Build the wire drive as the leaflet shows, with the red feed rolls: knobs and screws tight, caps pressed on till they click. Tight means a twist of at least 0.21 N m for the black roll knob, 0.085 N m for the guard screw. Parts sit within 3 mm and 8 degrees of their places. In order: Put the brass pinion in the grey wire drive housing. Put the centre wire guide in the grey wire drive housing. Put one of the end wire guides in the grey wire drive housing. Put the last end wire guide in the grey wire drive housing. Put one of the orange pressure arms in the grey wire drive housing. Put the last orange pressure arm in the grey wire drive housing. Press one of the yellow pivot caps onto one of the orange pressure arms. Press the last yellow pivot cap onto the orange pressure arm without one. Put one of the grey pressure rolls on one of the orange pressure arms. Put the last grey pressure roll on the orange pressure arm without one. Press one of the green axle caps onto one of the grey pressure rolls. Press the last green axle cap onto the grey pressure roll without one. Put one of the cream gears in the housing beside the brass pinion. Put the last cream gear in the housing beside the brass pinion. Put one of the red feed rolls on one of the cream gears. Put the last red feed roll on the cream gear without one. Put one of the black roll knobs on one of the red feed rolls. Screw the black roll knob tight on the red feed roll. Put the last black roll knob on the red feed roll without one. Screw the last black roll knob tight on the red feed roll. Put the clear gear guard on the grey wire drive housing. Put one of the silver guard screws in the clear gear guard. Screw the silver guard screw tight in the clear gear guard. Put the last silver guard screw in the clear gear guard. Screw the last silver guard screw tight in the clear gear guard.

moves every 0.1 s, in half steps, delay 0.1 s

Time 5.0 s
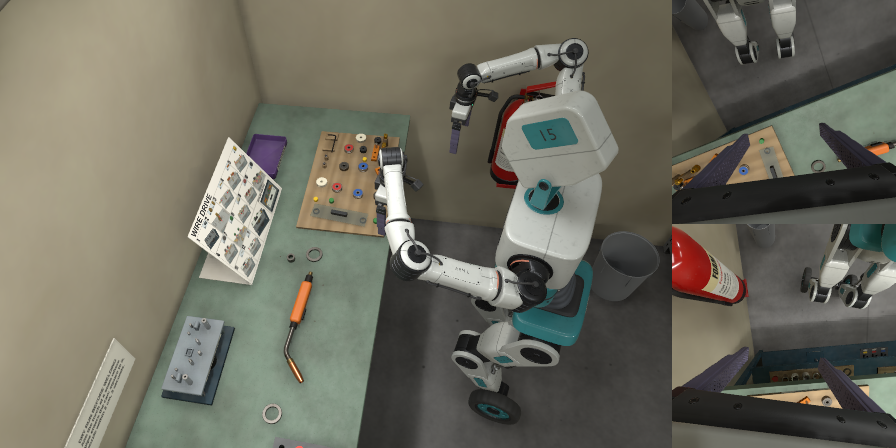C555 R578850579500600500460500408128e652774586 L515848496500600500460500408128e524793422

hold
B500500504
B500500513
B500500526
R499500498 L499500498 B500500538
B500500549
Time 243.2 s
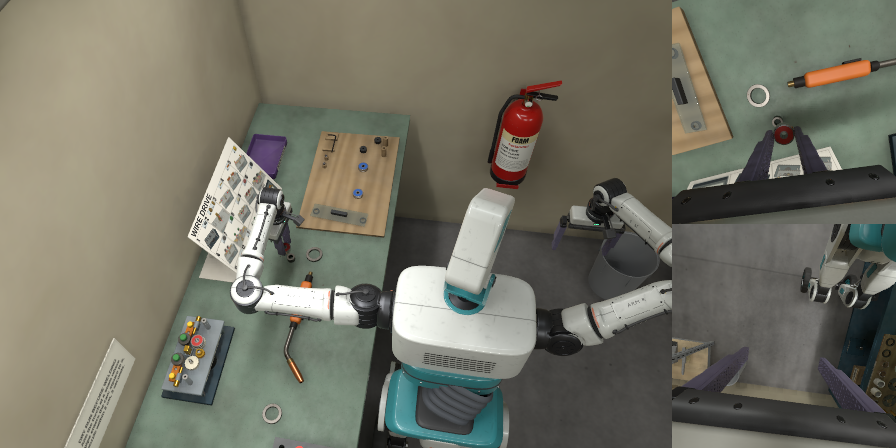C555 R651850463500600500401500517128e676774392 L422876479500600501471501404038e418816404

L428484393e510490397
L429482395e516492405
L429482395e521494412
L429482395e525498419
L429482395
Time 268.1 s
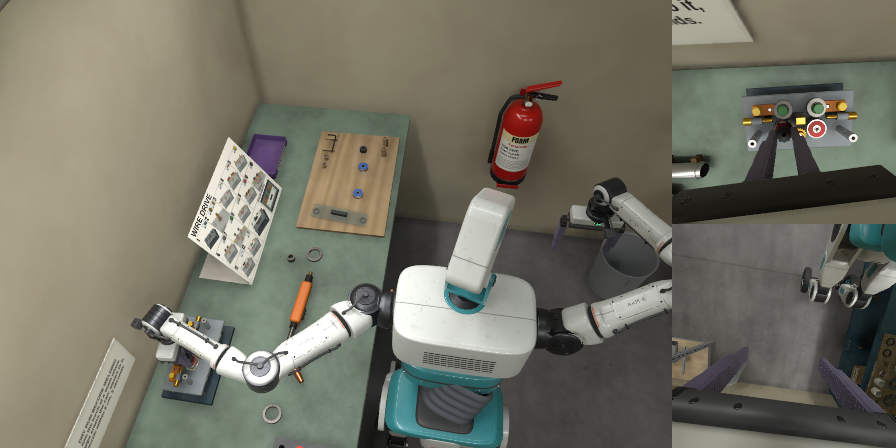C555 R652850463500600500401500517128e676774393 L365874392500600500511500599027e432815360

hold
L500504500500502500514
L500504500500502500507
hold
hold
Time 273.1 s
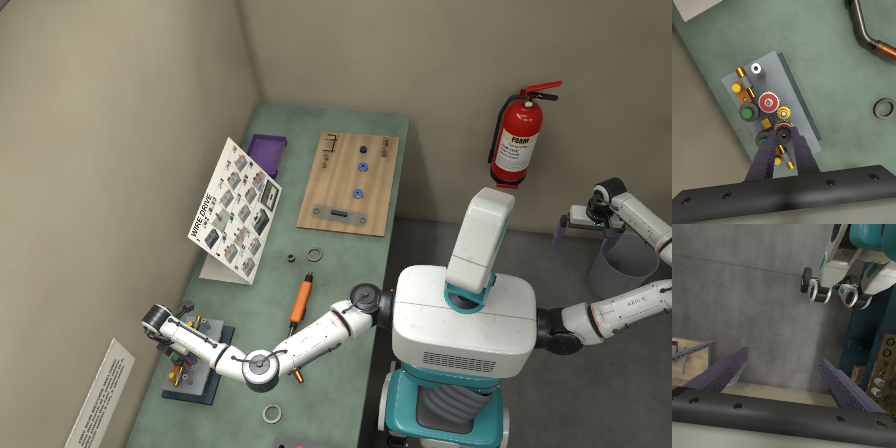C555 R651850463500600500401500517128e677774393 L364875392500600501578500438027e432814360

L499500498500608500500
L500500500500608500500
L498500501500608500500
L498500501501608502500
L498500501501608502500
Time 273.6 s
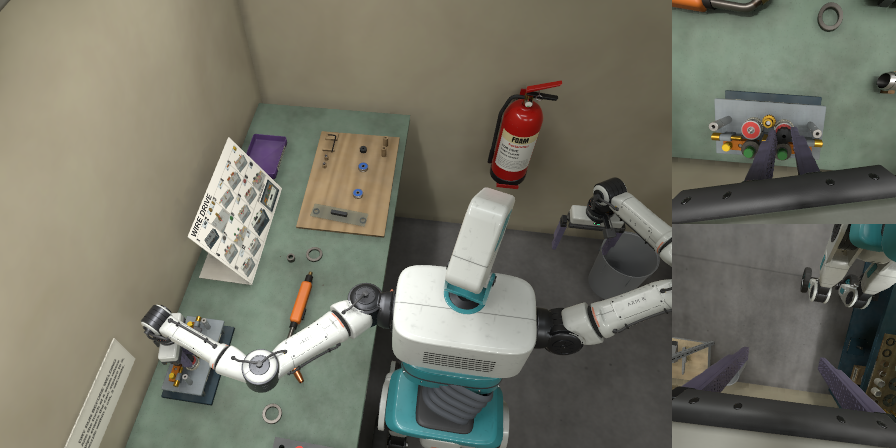C555 R651850463500600500401500517128e677774393 L365875392500600500485500401027e432815361

L498500501500608500500
L498500501501610502500
L498500501501610502500
L499500503500608500500
L499500503500608500500
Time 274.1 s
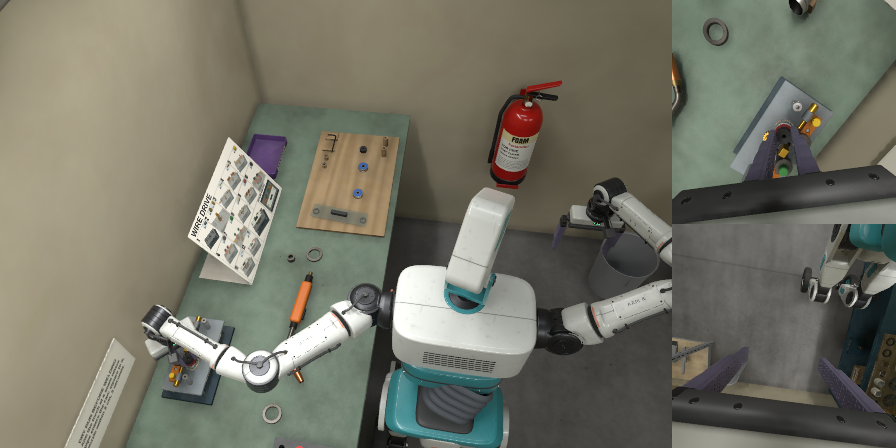C555 R651850463500600500401500517128e677774393 L364875392500600500404500473027e432815361

L499500503501608502500
L499500503501608502500
L501500502500608500500
L501500502500610500500
L501500502502610499500
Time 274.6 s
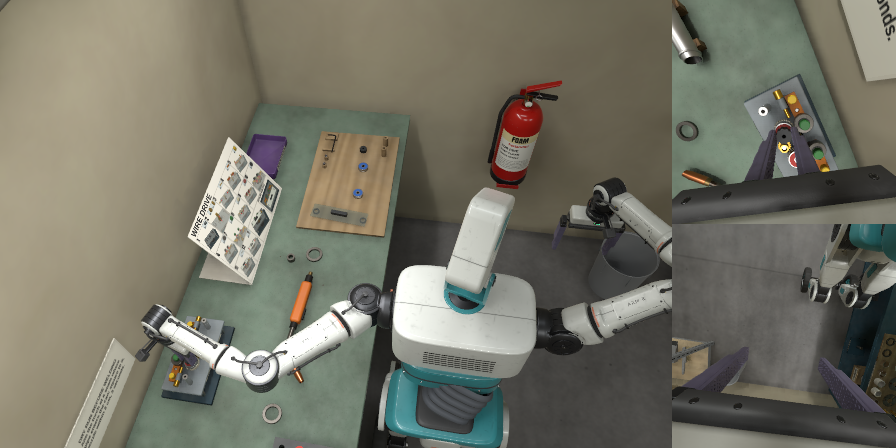C555 R651850463500600500401500517128e677774393 L364875392500600500422500562027e432815361

L501500502502608499500
L501500502500608500500
L501500502500608500500
L503500501502584499500
L503500501502540499500
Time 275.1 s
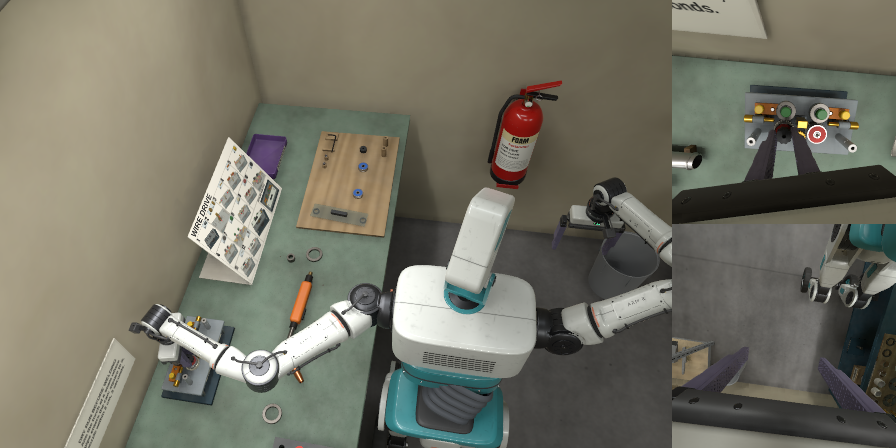C555 R651850463500600500401500517128e677774393 L364875392500600500510500599027e432816361

hold
hold
L503500501502498499514
L503500501502498499506
hold
hold
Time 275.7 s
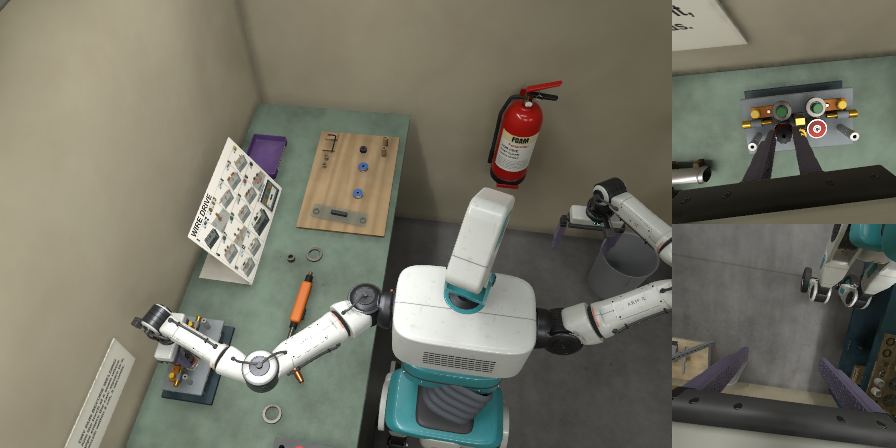C555 R651850463500600500401500517128e677774393 L364875392500600500512500599041e432816361

hold
hold
L500500500500492500500
L500498500500454500500
L500496500500412500500
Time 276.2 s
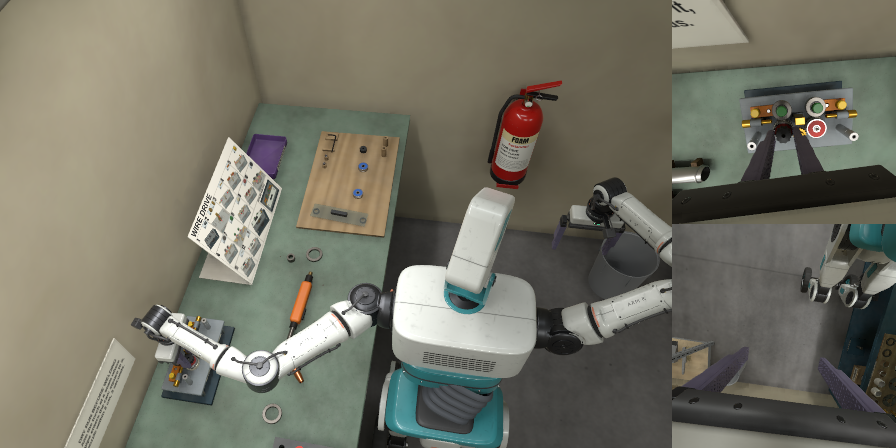C555 R651850463500600500401500517128e677774393 L364875392500600501496499600033e432816361

L499496498500396500500
L499498498500392500500
L500500500499392498500
L501500502499392498500
L500500500500392500500
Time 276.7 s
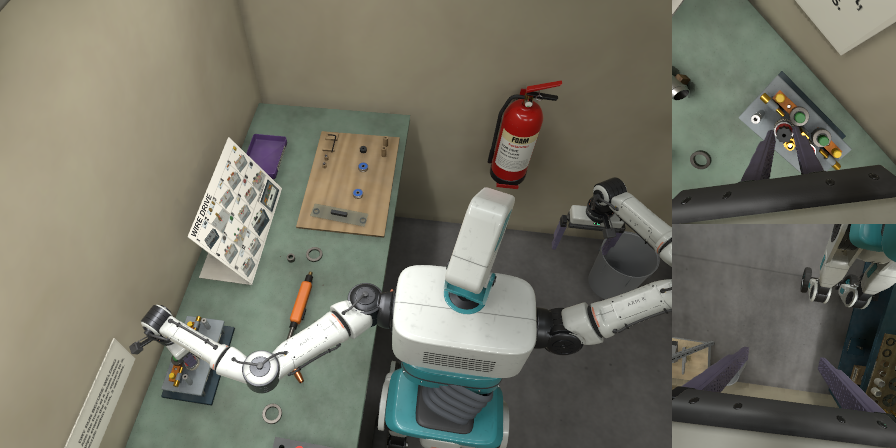C555 R651850463500600500401500517128e677774393 L364874392500600501418500557033e432815361

L500500500500392500500
L500500500500392500500
L500502500499392498500e499492503
L500500500499392498500
L500500500500392500500
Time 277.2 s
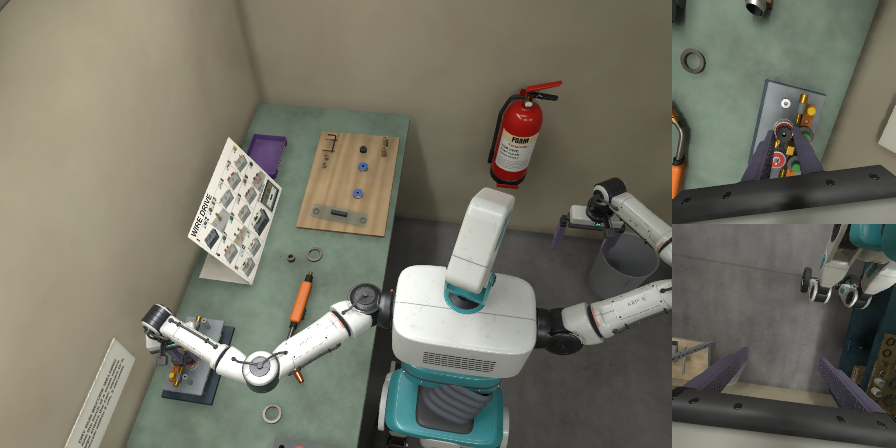C555 R651850463500600500401500517128e677774393 L364875392500600500410500457033e432814361

L500500500500392500500
L500500500500392500500
L500500500500392500500
L500500500500392500500
L500500500500392500500
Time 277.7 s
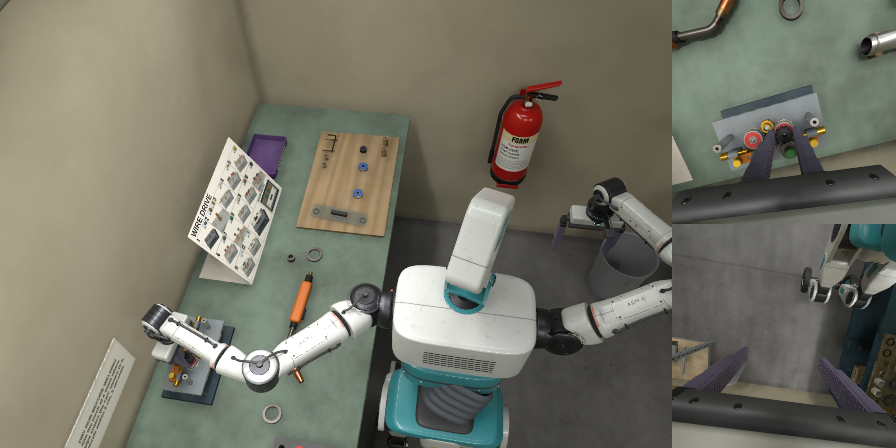C555 R651850463500600500401500517128e676774393 L364874392500600500503500400033e432814361

L500500500502392499500
L500500500502392499500
L500500500500392500500
L500500500500392500500
L500500500500392500500
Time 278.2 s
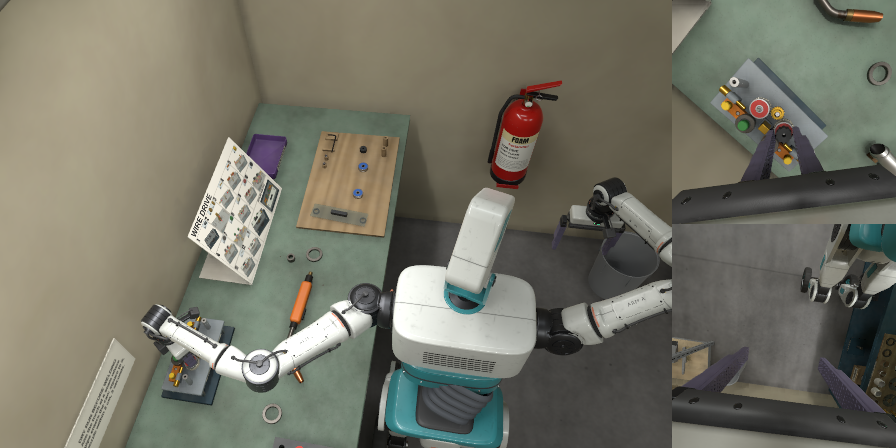C555 R651850463500600500401500517128e676774393 L364874392500600500588500452033e432814361

L500500500500392500500
L500500500500392500500
L500500500500392500500
L500500500500398500500
L500500500500438500500
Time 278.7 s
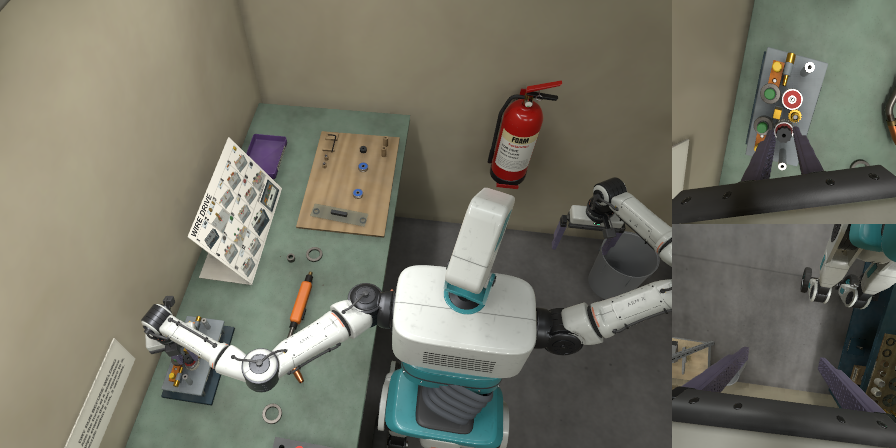C555 R651850463500600500401500517128e676774393 L364874392500600500590500543033e432813361

L500500500500480500500
hold
hold
L500500500500500500467
hold
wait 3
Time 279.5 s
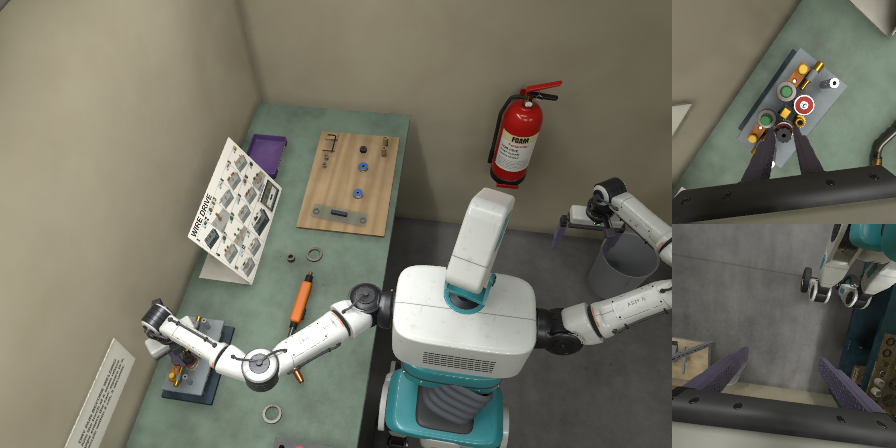C555 R651850463500600500401500517128e676774393 L364874392500600500581500558027e432813361

hold
L500500500500508500500
L500500500500548500500
L500500500500588500500
L500500500500604500500
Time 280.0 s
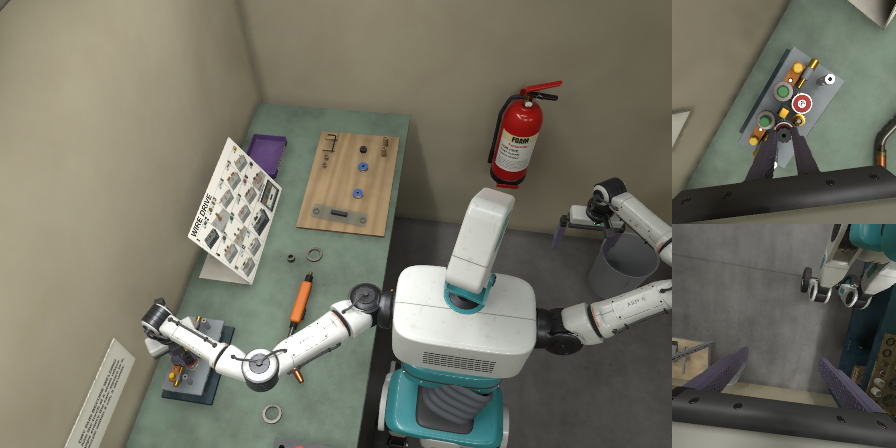C555 R651850463500600500401500517128e676774393 L364874392500600500596500526026e432813361

L500500500500608500500
L500500500500608500500
L500500500500608500500
L500500500500608500500
L500500500500608500500
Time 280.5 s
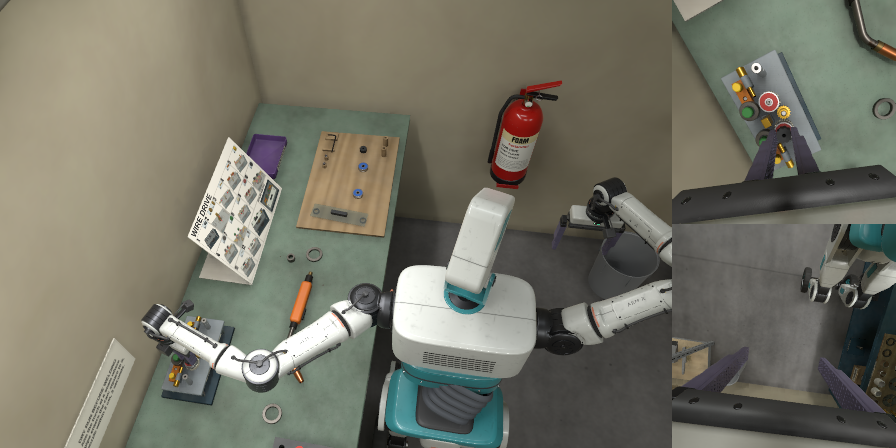C555 R651850463500600500401500517128e676774393 L364874392500600500578500438026e432814361

L500500500500608500500
L500500500500608500500
L500500500500610500500
L500500500500610500500
L500500500500608500500
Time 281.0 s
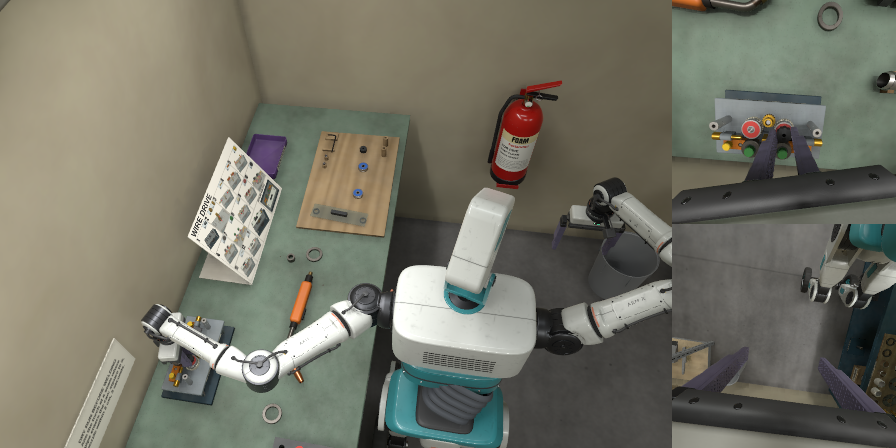C555 R651850463500600500401500517128e676774393 L364874392500600500485500401026e432815361

L500500500500608500500
L500500500500608500500
L500500500500608500500
L500500500500608500500
L501500502500608500500
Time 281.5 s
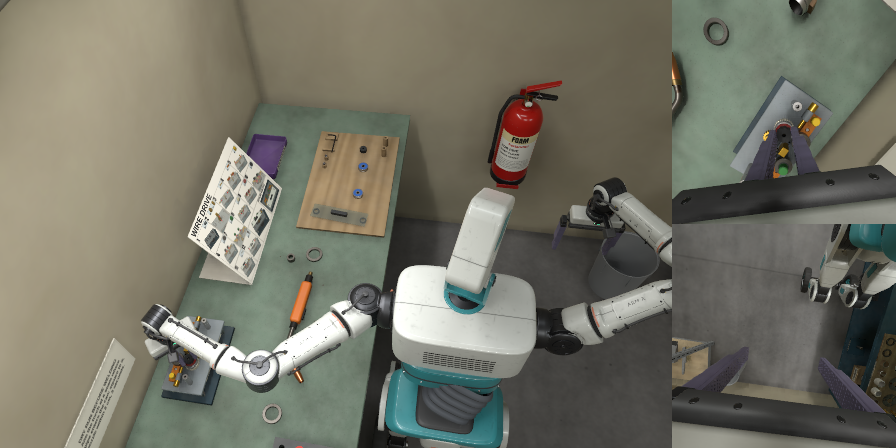C555 R651850463500600500401500517128e676774393 L364874392500600500407500464026e432815361

L501500502500608500500
L501500502500608500500
L500500500500608500500
L501502502500610500500
L501502502500610500500
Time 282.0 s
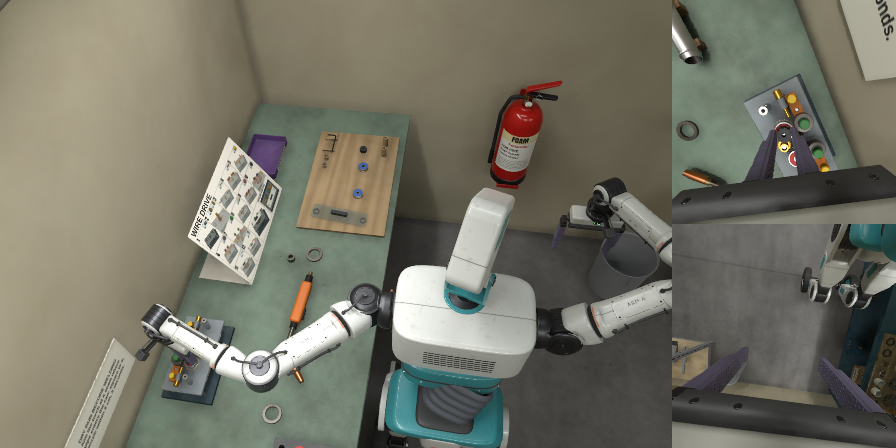C555 R651850463500600500401500517128e676774393 L364875392500600500429500570026e432815361

L501502502502608499500
L501502502502608499500
L501502502500600500500
L500502500500562500500
hold
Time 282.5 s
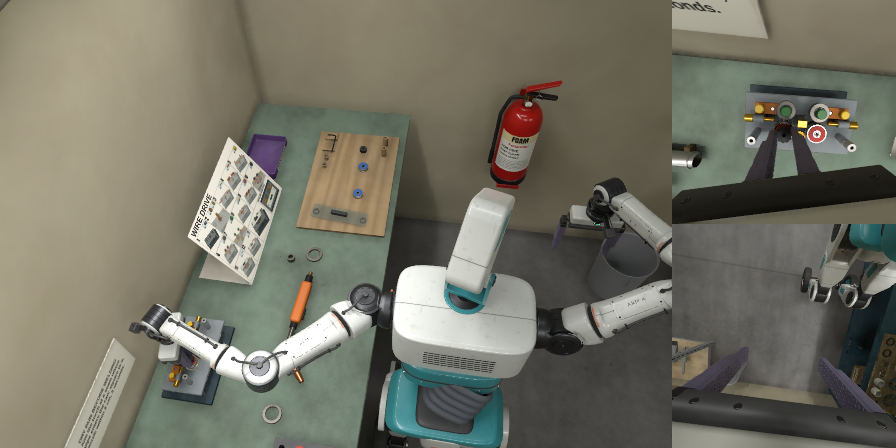C555 R651850463500600500401500517128e676774393 L364875392500600500507500600026e432816361

hold
L501502502502500499500
hold
hold
L500500500500500500514
L500500500500500500507
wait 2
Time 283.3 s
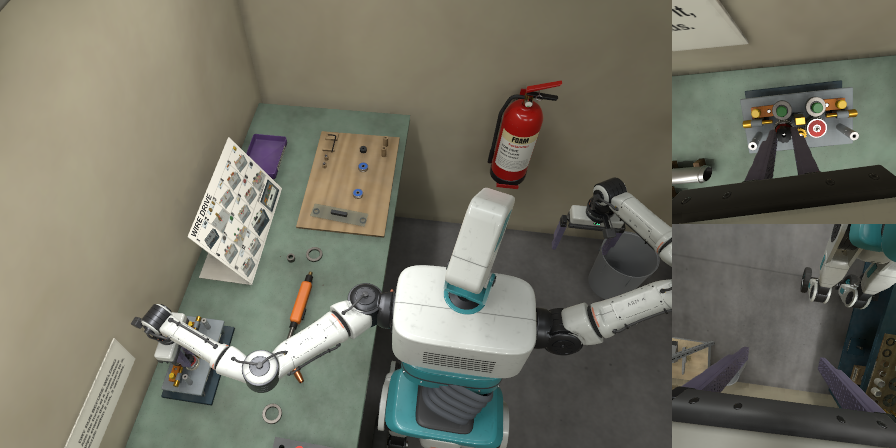C555 R651850463500600500401500517128e676774393 L364875392500600500512500599041e432816361

L500500500502492499500
L500500500500454500500
L500500500500412500500
L500500500500394500500
L500500500500392500500
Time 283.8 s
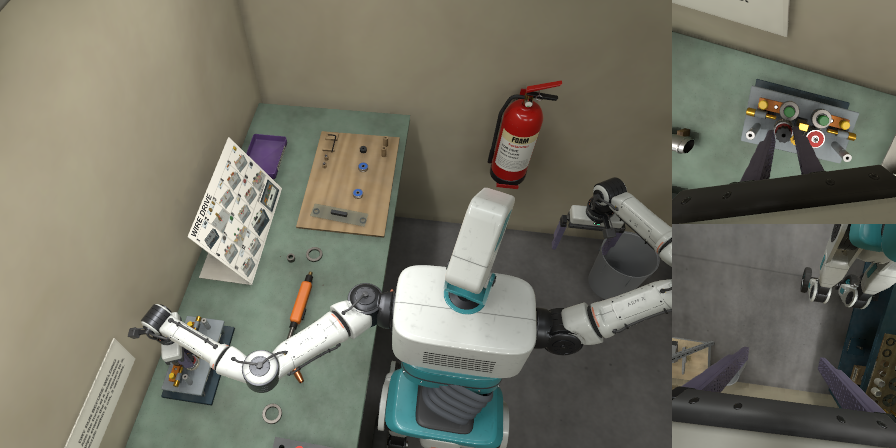C555 R651850463500600500401500517128e676774393 L364875392500600500457500590033e432816361

L500500500500392500500
L500500500500392500500e498494501
L500500500500392500500
L500500500500392500500
L500500500500392500500
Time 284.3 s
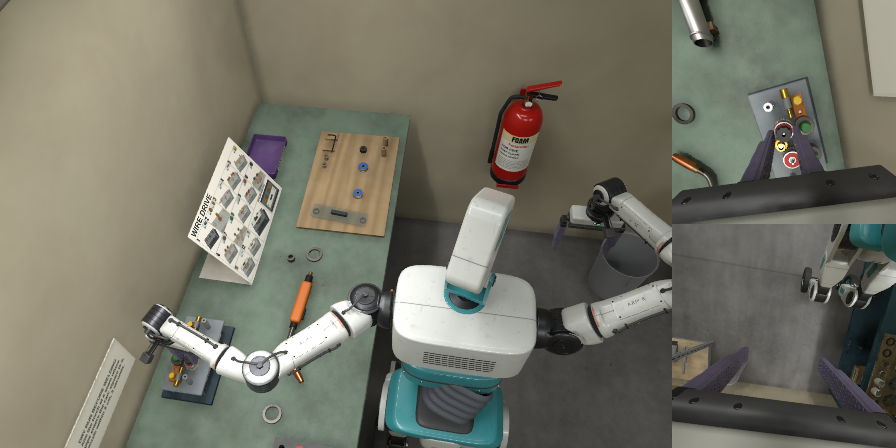C555 R651850463500600500401500517128e676774393 L364875392500600500400500508033e432815360

L500500500500392500500
L500500500500392500500
L500500500502392499500
L500500500502392499500
L500500500499392498500
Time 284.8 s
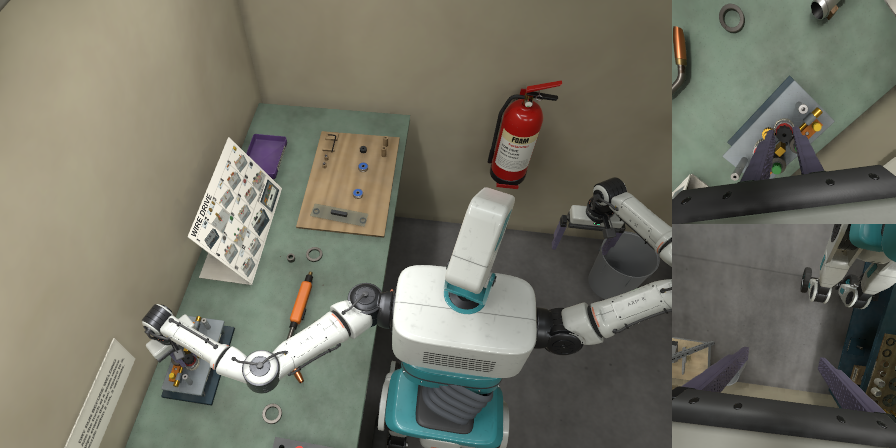C555 R651850463500600500401500517128e677774393 L364875392500600501444500417033e432815360

L500500500499392498500
L500500500500392500500
L500500500500392500500
L500500500500392500500e502492499
L500500500500392500500
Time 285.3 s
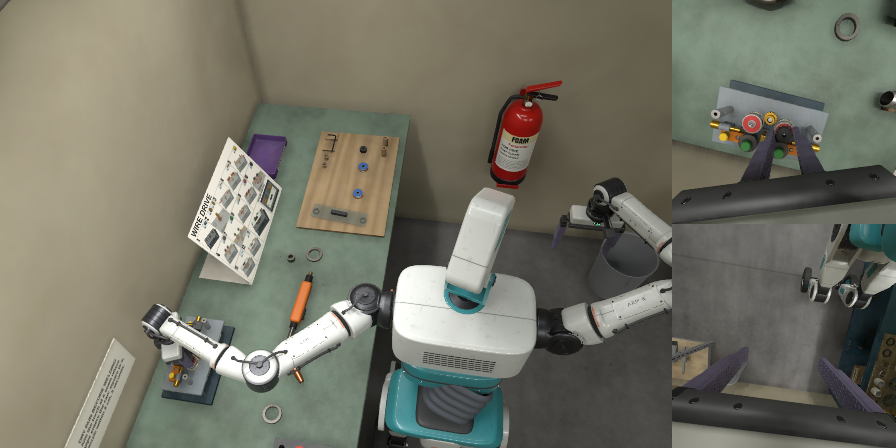C555 R651850463500600500401500517128e677774393 L364875392500600500552500415033e432814361

L500500500500392500500
L500500500502392499500
L500500500502392499500
L500500500500392500500
L500500500500392500500
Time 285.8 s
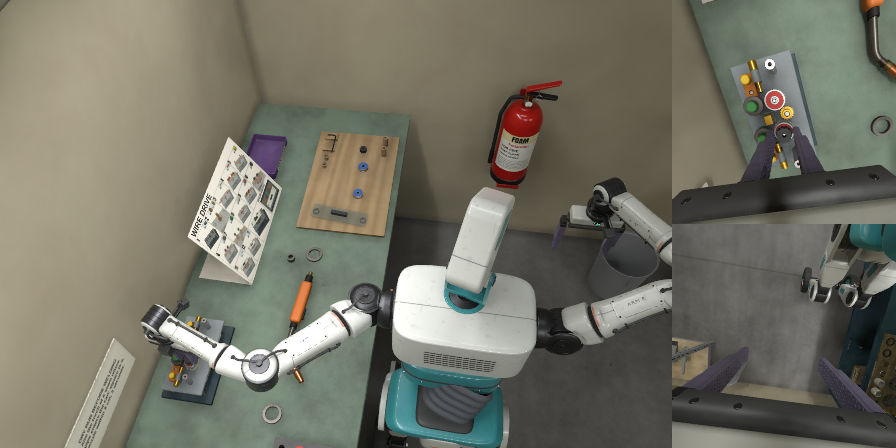C555 R651850463500600500401500517128e677774393 L364875392500600500600500503033e432813361

L500500500500392500500
L502500499500400500500
L500500500500438500500
L500500500500478500500
hold
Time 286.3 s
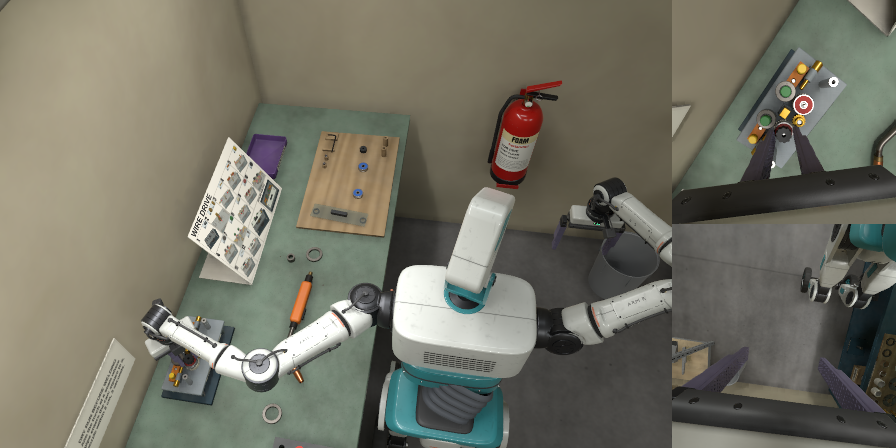C555 R651850463500600500401500517128e677774393 L364875392500600500581500559033e432813361

hold
L500500500500502500467
hold
hold
hold
hold
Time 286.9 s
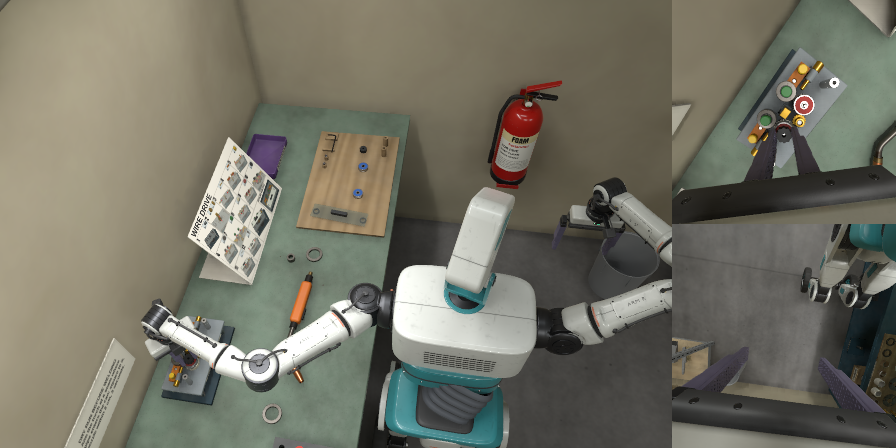C555 R651850463500600500401500517128e677774393 L364875392500600500581500558027e432813361

hold
L500500500500508500500
L500500500500546500500
L500500500500588500500
L500500500500604500500
L500500500500608500500
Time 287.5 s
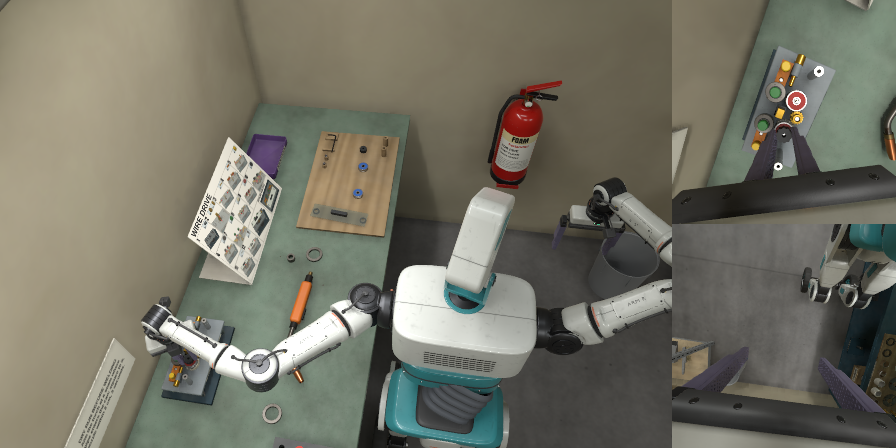C555 R651850463500600500401500517128e677774393 L364875392500600500599500516027e432814361

L500500500500608500500
L500500500500608500500
L500500500500608500500
L500500500500608500500
L500500500500608500500
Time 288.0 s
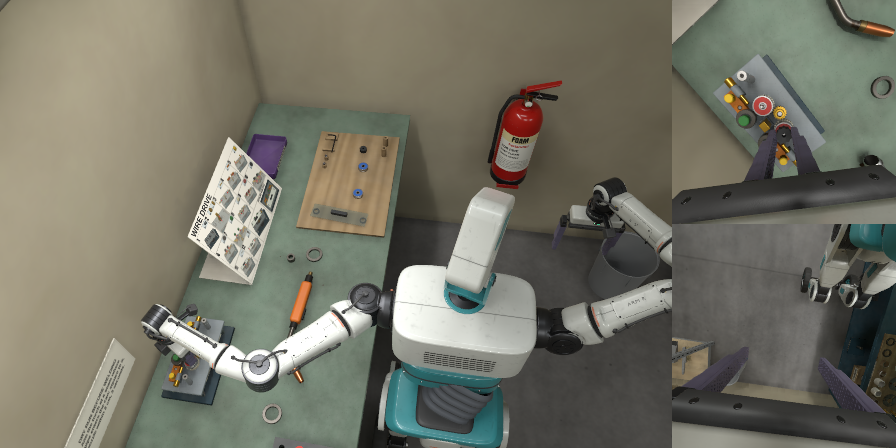C555 R651850463500600500401500517128e677774393 L364875392500600500564500423027e432814361

L500500500500608500500
L500500500500608500500
L500500500500608500500
L500500500500608500500
L500500500500610500500
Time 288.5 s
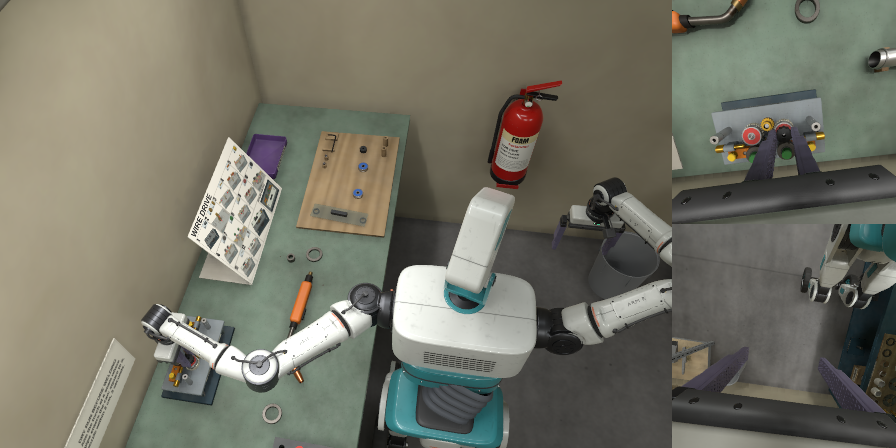C555 R651850463500600500401500517128e677774393 L364875392500600500456500410027e432815361

L500500500500610500500
L500500500500608500500
L500500500502608499500
L501500502502608499500
L501500502500608500500
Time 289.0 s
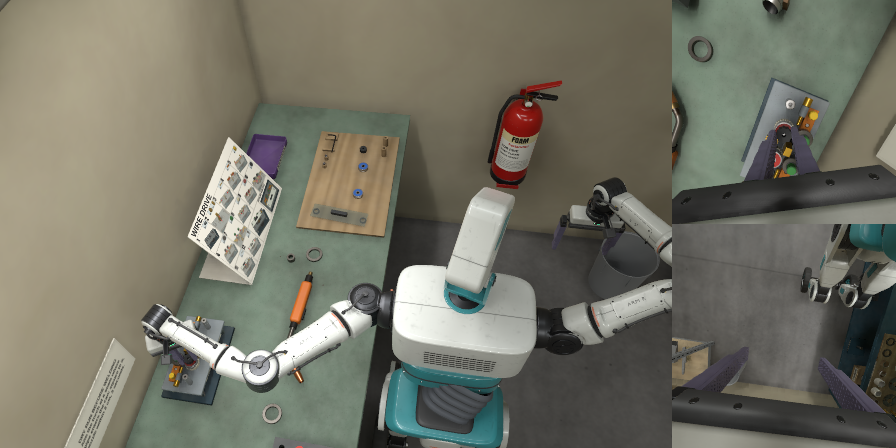C555 R651850463500600500401500517128e677774393 L364875392500600500401500484027e432815361

L501500502500608500500
L501500502500608500500
L501500502500608500500
L501500502500608500500
L501500502500608500500
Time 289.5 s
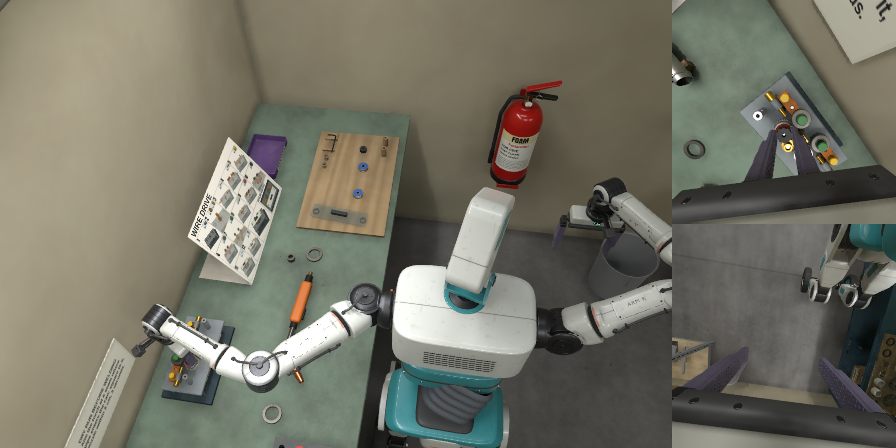C555 R651850463500600500401500517128e677774393 L364875392500600500445500583027e432815361

L500500500500608500500
L500500500500602500500
L501500502500562500500
L501500502500520500500
hold
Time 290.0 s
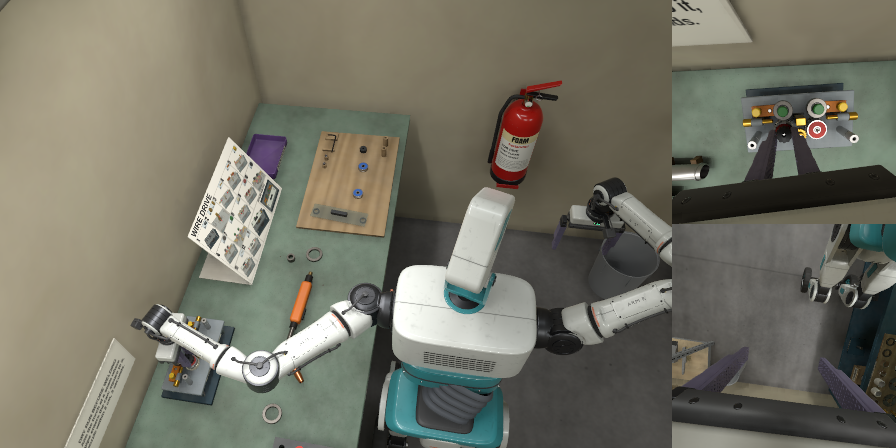C555 R651850463500600500401500517128e677774393 L364875392500600500511500599027e432816361

hold
L500500500500500500515
L500500500500500500506
hold
hold
hold
